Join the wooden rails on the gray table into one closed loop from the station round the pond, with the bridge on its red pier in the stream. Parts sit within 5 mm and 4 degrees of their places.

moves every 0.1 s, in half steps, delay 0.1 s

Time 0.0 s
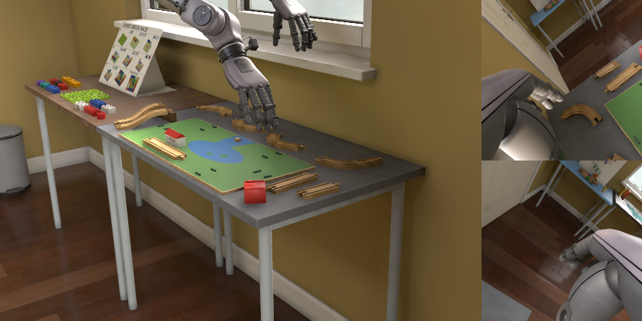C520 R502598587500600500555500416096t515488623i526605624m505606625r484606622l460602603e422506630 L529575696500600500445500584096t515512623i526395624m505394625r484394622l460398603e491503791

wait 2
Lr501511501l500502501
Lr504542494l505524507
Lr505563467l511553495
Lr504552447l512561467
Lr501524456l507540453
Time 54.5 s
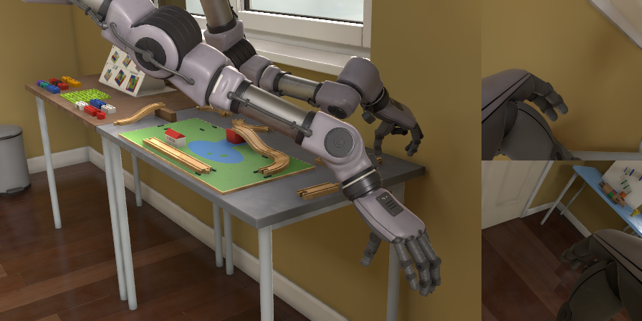C520 R556632472500600500575500434096t515488623i526605624m505606625r484606622l460602603e467540493 L583623596498593536400499495057t515489624i524418625m505417625r489460566l473462559e491571621

L499478503500496500500
L497458511497492499500
L488450544493478500500
L477458580490464499500
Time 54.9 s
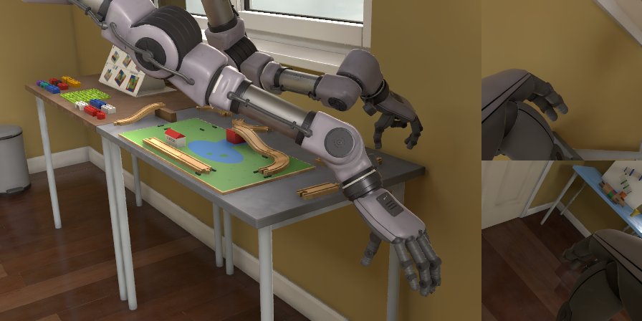C520 R556632472500600500575500434096t515488623i526605624m505606625r484606622l460602603e467540493 L582617599496594533401500488057t515489624i524418625m505417625r489460566l473462559e492569627

L470474608487450498500
L467488619485440495500
L467496621484434493500
L465498620485432490500
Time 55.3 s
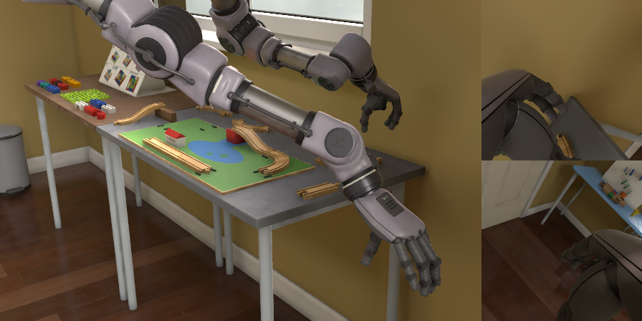C520 R556632472500600500575500434096t515488623i526605624m505606625r484606622l460602603e467540493 L575614622488597520413500450057t515489624i524418625m505417625r489460566l473462559e496552652

L465504615487432489500
L466518612486432487500
L471548600487432486500
L476576581491434484500
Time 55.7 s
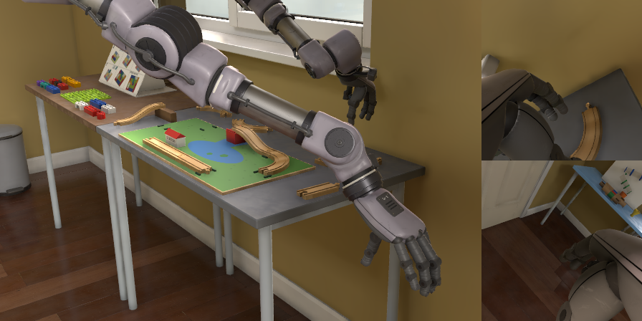C520 R557632473500600500575500434096t515488623i526605624m505606625r484606622l460602603e467540493 L569618644491599505446500416057t515489624i524418625m505417625r489460566l473462559e502531666

L479598552494440485500
L488604530495450487500
L496588509498468492500
L498562501500482496500
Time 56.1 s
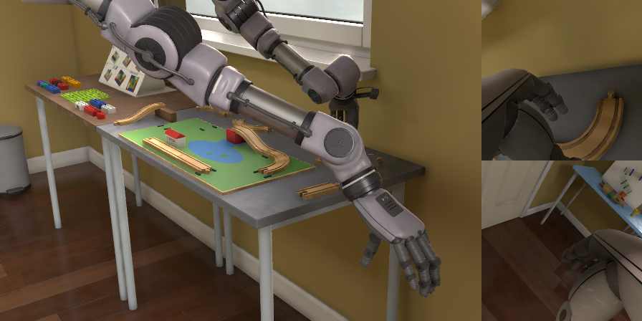C520 R556632472500600500575500434096t515488623i526605624m505606625r484606622l460602603e467540493 L566637652498600499478499402057t515489624i524418625m505417625r489460566l473462559e493550655

L499532498501492497500
L499512498
hold
hold
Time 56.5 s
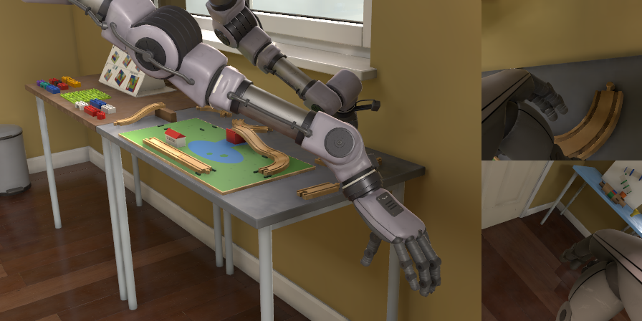C520 R556632472500600500575500434096t515488623i526605624m505606625r484606622l460602603e467540493 L566641651500600500482500402057t515489624i524418625m505417625r489460566l473462559e492554651

hold
hold
L500514500
L498528501t500498500i500502500m500501500
L498536501t500494500i499505500m500505500
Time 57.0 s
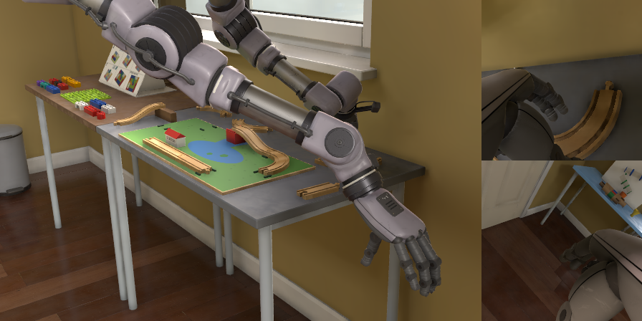C520 R556632472500600500575500434096t515488623i526605624m505606625r484606622l460602603e467540493 L566644652500600500482500402056t515489624i524418625m505417625r489460566l473462559e492556649

L498536501t500491500i499509500m500508500
L500528500t500489500i499510500m500511500
L500518500t500497500i500503500m500504500
L500508500t500496500i500502500m500502500r500500499
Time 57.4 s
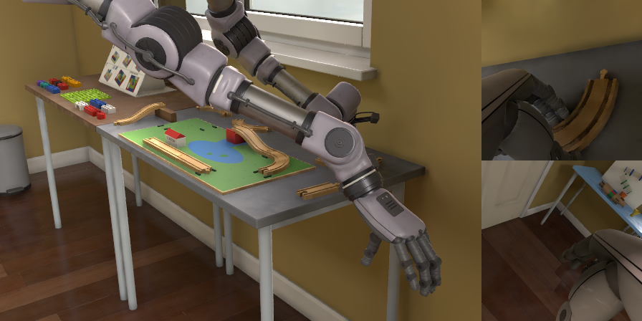C520 R556632472500600500575500434096t515488623i526605624m505606625r484606622l460602603e467540493 L566650652499600500482500402039t515481625i523427625m505427625r489460566l473462559e492560644

Lt501490498i500504499m500503499r500500497l500500498
Lt501484496i499507498m500506498
Lt501486497r500500497l500500497
Lt501485497i499509499m500508498r500500497
Ll500500498
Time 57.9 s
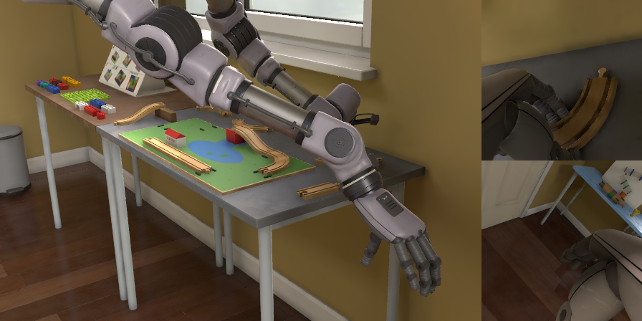C520 R556632472500600500575500434096t515488623i526605624m505606625r484606622l460602603e467540493 L565650652500600500482500402037t515478624i523427625m505427625r489460563l473462557e491560644

L500498500r500500497l500500498
L498482501r500499497l500500498
L492464498
L465452492r500499498l500499498
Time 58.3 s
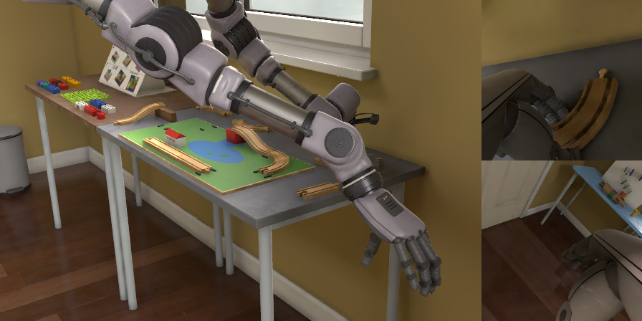C520 R556632472500600500575500434096t515488623i526605624m505606625r484606622l460602603e467540493 L565648651500600500482500402036t515479624i523427626m505427625r489460559l473462554e491558647

L433454484
L405470476500500500500r500499498l500499498
L391488471
L384498468
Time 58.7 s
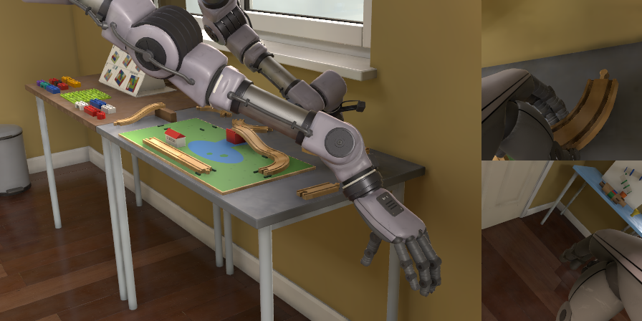C520 R556632472500600500575500434096t515488623i526605624m505606625r484606622l460602603e467540493 L554640649500600500481500402036t515479624i523427626m505427625r488459557l473461552e484552655

L385500470r500499499l500499499
L383502471
L386502471
L385502470
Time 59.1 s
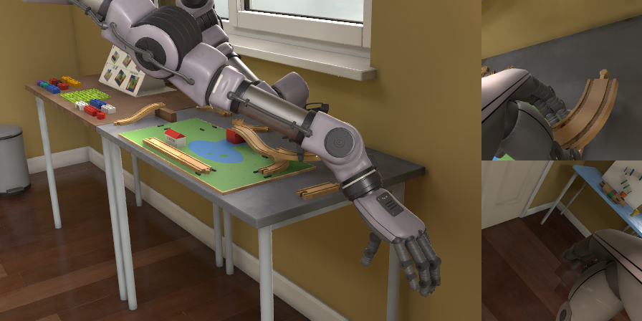C520 R556632472500600500575500434096t515488623i526605624m505606625r484606622l460602603e467540493 L527639642500600500482500402036t515479624i523428626m505427625r488457556l472460551e459552655

L388502470498502501500
L388502470
L384502472
L392504473500500500500
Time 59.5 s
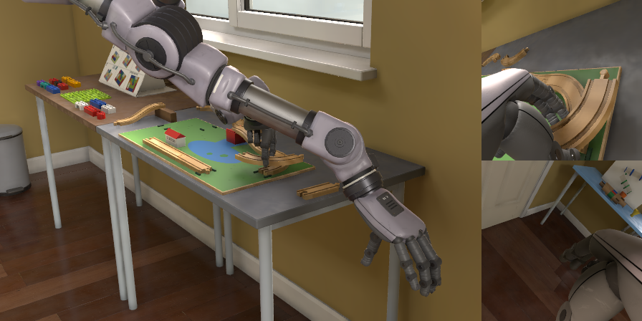C520 R556632472500600500575500434096t515488623i526605624m505606625r484606622l460602603e467540493 L507640636500600500481500402036t515479624i523428626m505427625r488457556l472460551e442552649

L404506475
L434514483
L462518490
L484514496
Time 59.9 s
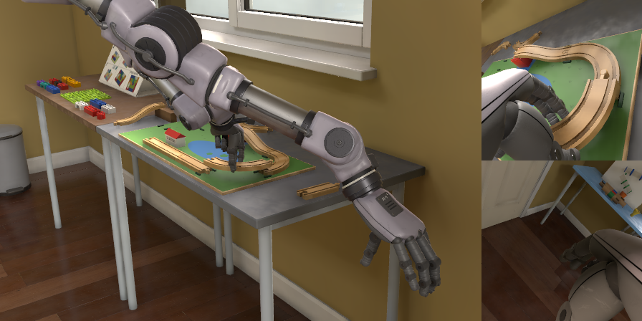C520 R556632472500600500575500434096t515488623i526605624m505606625r484606622l460602603e467540493 L487642631500600500481500402036t515479624i523428626m505427625r488457556l472460551e422548637

hold
hold
hold
L501500502501500497500
L501504502500500496500
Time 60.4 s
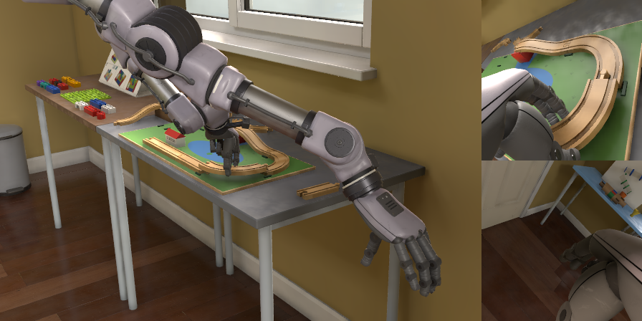C520 R556632472500600500575500434096t515488623i526605624m505606625r484606622l460602603e467540493 L485643630500600500481500402036t515479624i523428626m505427625r488457556l472460551e421548636

L499508503
L501510502
L500512500
L500512500
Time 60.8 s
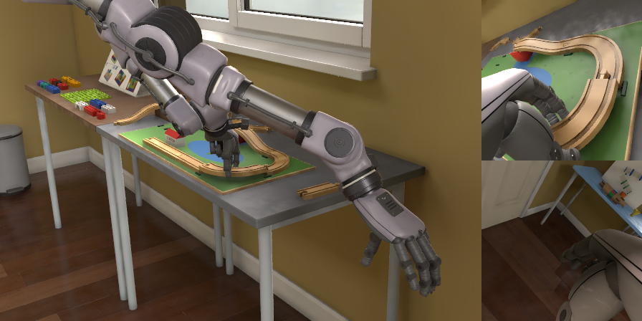C520 R556632472500600500575500434096t515488623i526605624m505606625r484606622l460602603e467540493 L486644631502600500481500402036t515479624i523428626m505427625r488457556l472460551e422548636

hold
hold
hold
L500502500
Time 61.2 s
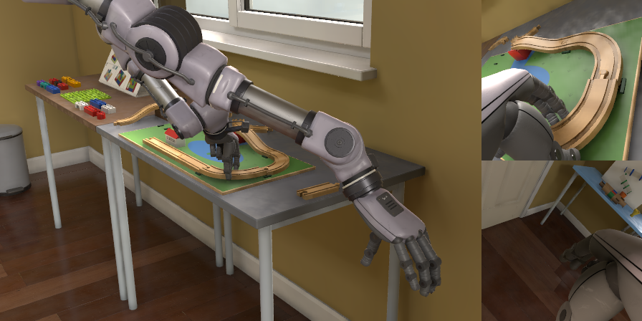C520 R556632472500600500575500434096t515488623i526605624m505606625r484606622l460602603e467540493 L486646631502600499481500402036t515479624i523427626m505427625r488457556l472460551e422549636

L500506500t502489498i500506499m500505499
L500510500502502499500t501496500i500502500m500502500
L500508500t500501500i500499500m500499500
L500506500
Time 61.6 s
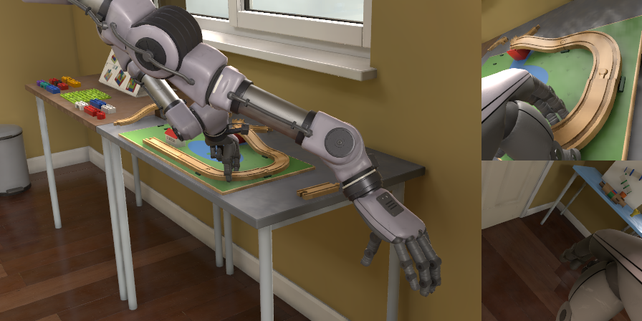C520 R556632472500600500575500434096t515488623i526605624m505606625r484606622l460602603e467540493 L486647631502600500480501402038t515480624i523427626m505427625r488457556l472460551e422549636

Lt500501500i500499500m500499500
Li500499500m500499500
Lt500503500i500497500m500497500
Lt500505500i500496500m500496500
Lt500506500
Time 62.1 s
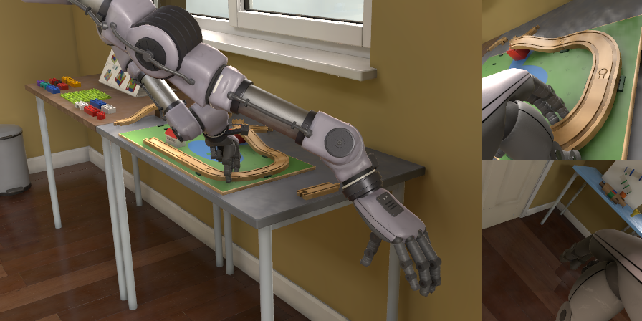C520 R556632472500600500575500434096t515488623i526605624m505606625r484606622l460602603e467540493 L486647631502600500480501402043t515481624i523423626m505423625r488457556l472460551e423550636

L500500500t500504500i500500499m500499500
L499490498t500506500i500497500m500497500r500501502l500501502
L499474498t500507500i501495500m500494500r500502506l500501504
L500452500t500504500m500495500r500503507l501502505
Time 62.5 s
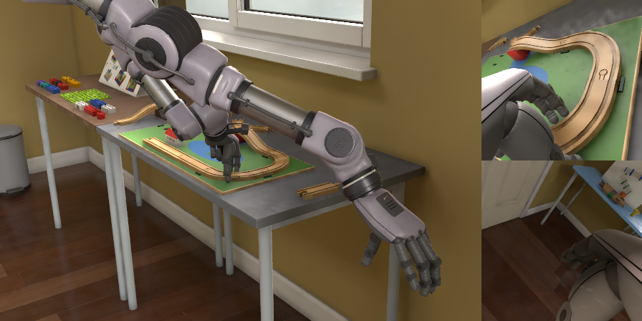C520 R556632472500600500575500434096t515488623i526605624m505606625r484606622l460602603e467540493 L486646631502600500480501402051t515487624i523421625m505421625r488458557l472461552e422549636

L501436502r500502506l500502505
L500434500r500500505l500501504
L498442501t500499500l500500503
L498462501
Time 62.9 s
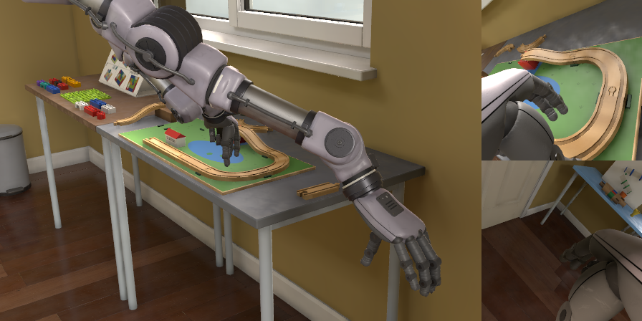C520 R556632472500600500575500434096t515488623i526605624m505606625r484606622l460602603e467540493 L486632631502600500480501402058t515490624i524417626m505417625r489460565l473463558e417543638

L500484500r500500501l500500501
hold
hold
hold
hold
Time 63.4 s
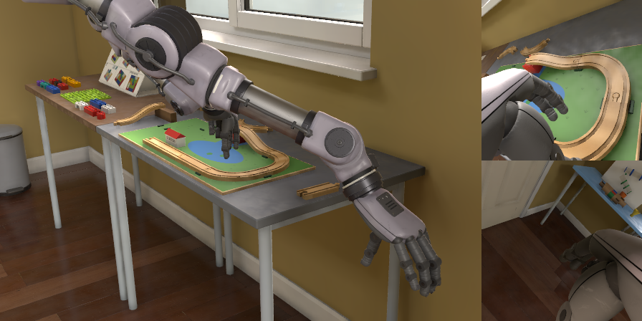C520 R556632472500600500575500434096t515488623i526605624m505606625r484606622l460602603e467540493 L486630631502600500480501402057t515489624i524417626m505417625r489460566l473463559e417542639

hold
L499502498
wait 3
B499501501
B495503503
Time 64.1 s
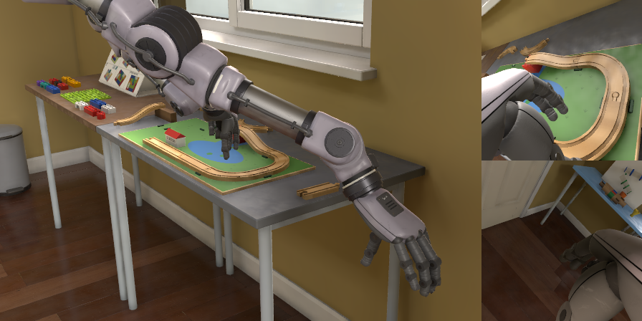C520 R556632472500600500575500434096t515488623i526605624m505606625r484606622l460602603e467540493 L486630631502600500480501402057t515489624i524417626m505417625r489460566l473463559e417542638

B488507508
B480511513
B472515518
B465519522
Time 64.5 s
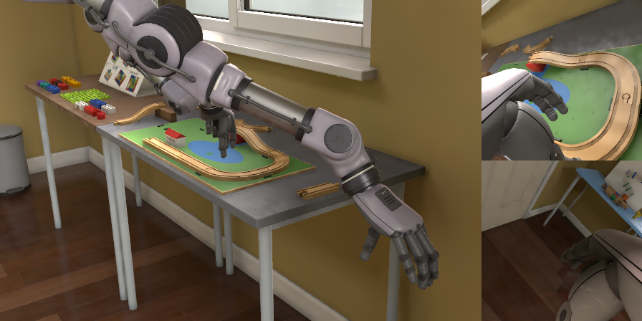C520 R557632479500600500576500436096t515488623i526605624m505606625r484606622l460602603e467540498 L483631636502600500482501402057t515489624i524417626m505417625r489460566l473463559e414542643

B459523526
B453526530
B448529533
B445530535
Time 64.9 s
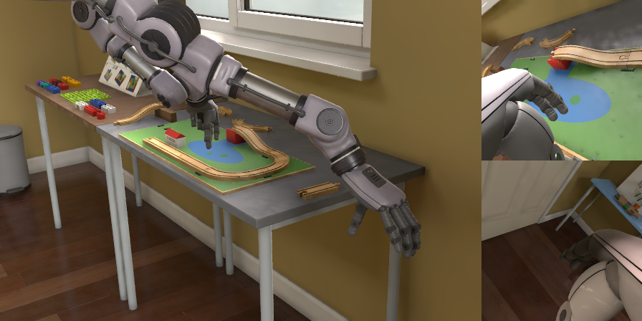C520 R555632511500600500582500442096t515488623i526605624m505606625r484606622l460602603e464540525 L468630661502600501490501400057t515489624i524417626m505417625r489460566l473463559e397542664

B441532538
B437534540
B434535542
B434535542
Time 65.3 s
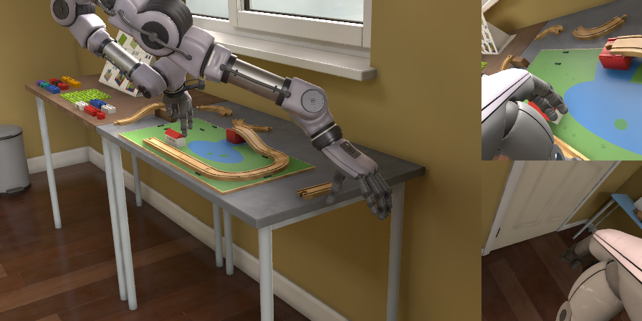C520 R551632545500600500587500450096t515488623i526605624m505606625r484606622l460602603e459540548 L450631687502600501500501400057t515489624i524417626m505417625r489460566l473463559e381542681

B434535542
B435535541
B437534541
B438533540
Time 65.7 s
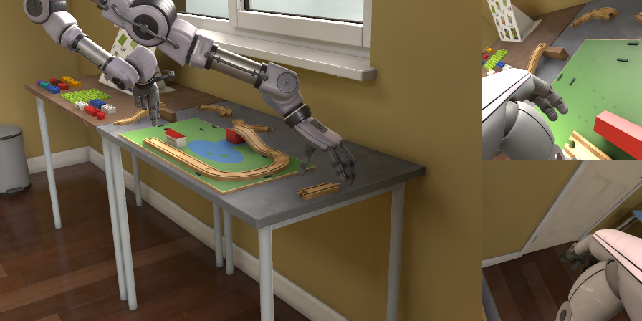C520 R540632589500600500592500461096t515488623i526605624m505606625r484606622l460602603e449540581 L423630717502600501512501401057t515489624i524417626m505417625r489460566l473463559e355542703

B441532538
B446530534
B452527531
B456524528
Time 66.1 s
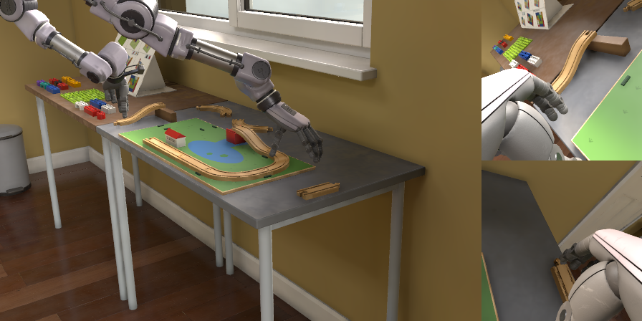C520 R526632627500600500596500471096t515488623i526605624m505606625r484606622l460602603e436540609 L395630742502600501522501403057t515489624i524417626m505417625r489460566l473463559e330542720

B463520524
B470517519
B476514516
B484509510
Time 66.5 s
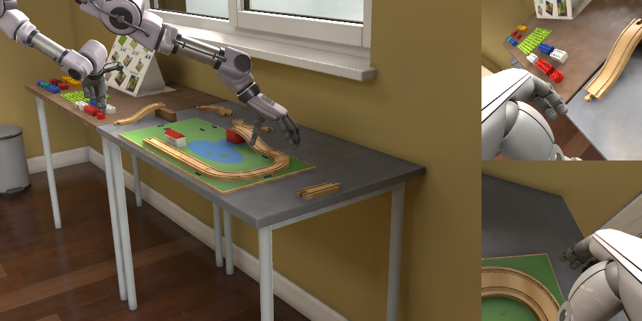C520 R513632653500600500598500479096t515488623i526605624m505606625r484606622l460602603e425540629 L375630757502600501530501405057t515489624i524417626m505417625r489460566l473463559e310542731

B491505506
hold
hold
hold
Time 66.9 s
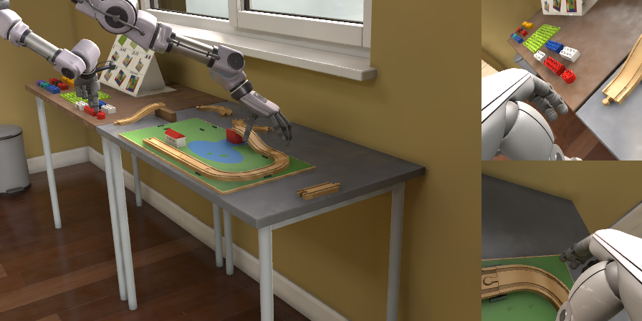C520 R511632658500600500598500480096t515488623i526605624m505606625r484606622l460602603e423540631 L371630760502600501531501405057t515489624i524417626m505417625r489460566l473463559e307542732

hold
hold
hold
hold
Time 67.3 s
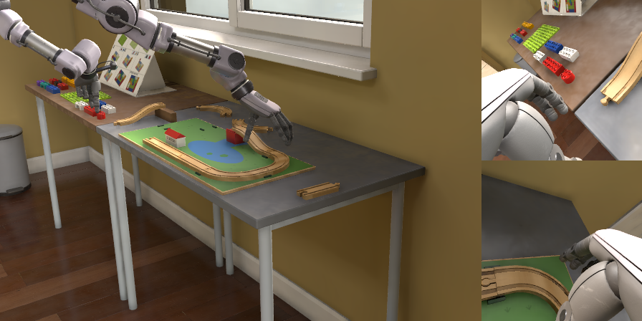C520 R511632657500600500598500480096t515488623i526605624m505606625r484606622l460602603e424540631 L371630760502600501531501405057t515489624i524417626m505417625r489460566l473463559e308542732

L501478502
L508456509501498497500
L534450534502492492500
L559460561505488485500
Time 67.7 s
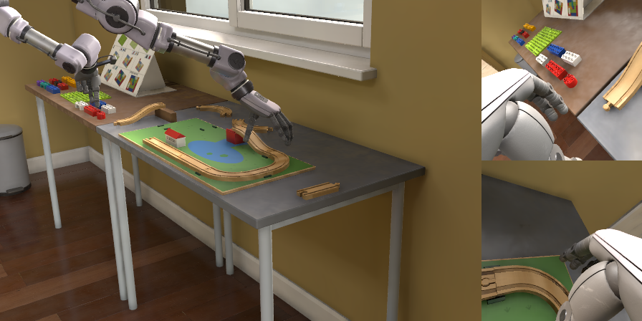C520 R511632657500600500598500480096t515488623i526605624m505606625r484606622l460602603e423540631 L373624762504600502534500406057t515489624i524417626m505417625r489460566l473463559e307540737

L581474583508486482500
L585490590509484479500
L588504592510482478500
L584518588511480480500
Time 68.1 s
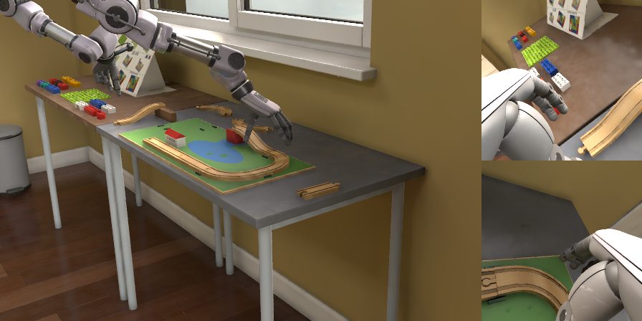C520 R511632658500600500598500480096t515488623i526605624m505606625r484606622l460602603e423540631 L388621778516598508542500409057t515489624i524417626m505417625r489460566l473463559e316541758

L572546572510482481500
L552570553509486483500
L525574527507490489500
L508558509504494495500
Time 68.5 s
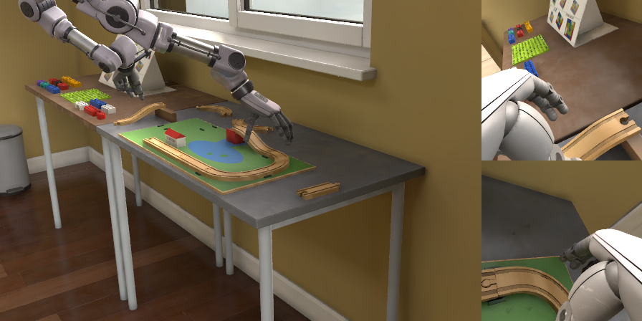C520 R511632658500600500598500480096t515488623i526605624m505606625r484606622l460602603e423540631 L402631792527595517553500415057t515489624i524417626m505417625r489460566l473463559e331546771

L500536500
L500514500502500499500
hold
hold
